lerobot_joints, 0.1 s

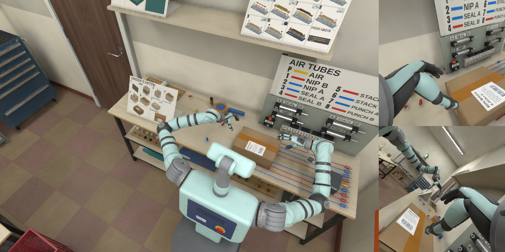R joints 55 51 -14 79 156 -94 -33, 541 -189 246, 2 64 -77, 3 77 64, 70, tips 13 -2 104, 18 80 105, 3 80 105. L joints 69 65 -42 114 84 -66 92, 552 110 245, 7 -58 -81, -99 4 -11, 70, tips 13 2 104, 18 -80 105, 3 -81 105. Torso joints 220. Base. Camera -352 -103 1323, 55 33 -77, 47 -88 -4
{"right_j1.pos": 54.5, "right_j2.pos": 51.3, "right_j3.pos": -14.1, "right_j4.pos": 78.8, "right_j5.pos": 155.8, "right_j6.pos": -94.4, "right_j7.pos": -32.6, "right_grip.pos": 86, "right_thumb_x.pos": 12.7, "right_thumb_y.pos": -1.8, "right_thumb_z.pos": 104.3, "right_index_x.pos": 17.6, "right_index_y.pos": 80.5, "right_index_z.pos": 105.5, "right_middle_x.pos": 3.1, "right_middle_y.pos": 80.4, "right_middle_z.pos": 105.0, "left_j1.pos": 68.9, "left_j2.pos": 64.9, "left_j3.pos": -42.0, "left_j4.pos": 113.8, "left_j5.pos": 83.7, "left_j6.pos": -65.6, "left_j7.pos": 91.6, "left_grip.pos": 87, "left_thumb_x.pos": 12.5, "left_thumb_y.pos": 2.3, "left_thumb_z.pos": 104.5, "left_index_x.pos": 17.8, "left_index_y.pos": -80.2, "left_index_z.pos": 105.4, "left_middle_x.pos": 3.2, "left_middle_y.pos": -80.5, "left_middle_z.pos": 105.3, "t1.pos": 219.8, "forward.pos": 0.0, "left.pos": 0.0, "turn_left.pos": 0.0}

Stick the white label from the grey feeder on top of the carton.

{"right_j1.pos": 54.7, "right_j2.pos": 51.1, "right_j3.pos": -14.3, "right_j4.pos": 78.2, "right_j5.pos": 156.0, "right_j6.pos": -94.8, "right_j7.pos": -32.7, "right_grip.pos": 87, "right_thumb_x.pos": 12.4, "right_thumb_y.pos": -1.5, "right_thumb_z.pos": 104.5, "right_index_x.pos": 17.4, "right_index_y.pos": 81.0, "right_index_z.pos": 104.9, "right_middle_x.pos": 3.1, "right_middle_y.pos": 80.5, "right_middle_z.pos": 105.0, "left_j1.pos": 68.9, "left_j2.pos": 65.0, "left_j3.pos": -42.1, "left_j4.pos": 113.6, "left_j5.pos": 84.0, "left_j6.pos": -65.6, "left_j7.pos": 91.3, "left_grip.pos": 87, "left_thumb_x.pos": 12.7, "left_thumb_y.pos": 1.7, "left_thumb_z.pos": 104.4, "left_index_x.pos": 17.8, "left_index_y.pos": -79.7, "left_index_z.pos": 105.5, "left_middle_x.pos": 3.3, "left_middle_y.pos": -80.3, "left_middle_z.pos": 105.3, "t1.pos": 219.8, "forward.pos": 0.0, "left.pos": -0.1, "turn_left.pos": 0.0}
